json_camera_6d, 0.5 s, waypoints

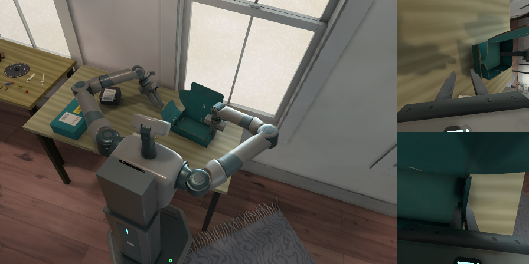R 87 33 1759, -11 62 77, 89 41 -21, 9. L -258 -174 1788, 42 74 52, 79 -2 -61, 44. Base. Camera 2178, 11 -62 -77
{"right": {"position": [0.087, 0.033, 1.759], "rotation": [0.451, -0.663, 0.598, 0.886, 0.415, -0.209], "gripper": 0.009}, "left": {"position": [-0.258, -0.174, 1.788], "rotation": [0.445, -0.667, 0.598, 0.790, -0.023, -0.613], "gripper": 0.044}, "base": [0.000, 0.000, 0.000]}

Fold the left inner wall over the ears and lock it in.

{"right": {"position": [0.087, 0.033, 1.760], "rotation": [0.451, -0.661, 0.600, 0.885, 0.416, -0.208], "gripper": 0.000}, "left": {"position": [-0.222, -0.162, 1.778], "rotation": [0.445, -0.668, 0.597, 0.790, -0.022, -0.613], "gripper": 0.074}, "base": [0.000, 0.000, -0.001]}
